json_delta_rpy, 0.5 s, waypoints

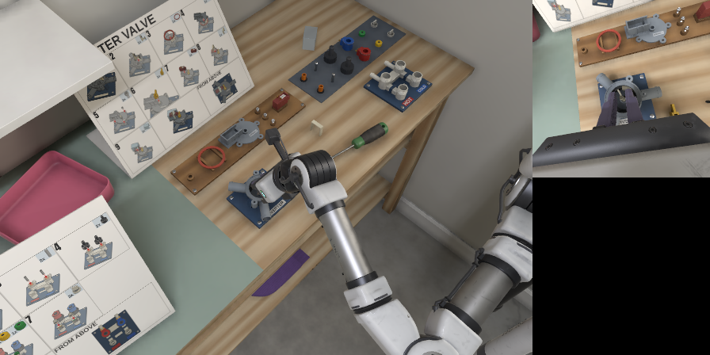R 690 251 76, 59 -1 -81, -1 -100 0, 16. Base. Camera 299 631 931, 38 -39 -84, -71 -70 0

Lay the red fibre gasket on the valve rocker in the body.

{"arm": {"position": {"x": 69.3, "y": 4.1, "z": 21.1}, "rotation": {"roll": 0.4, "pitch": -0.3, "yaw": 0.1}, "grip": 0.55}, "base": {"forward": 0.2, "left": -0.3, "turn_left": 0.0}}
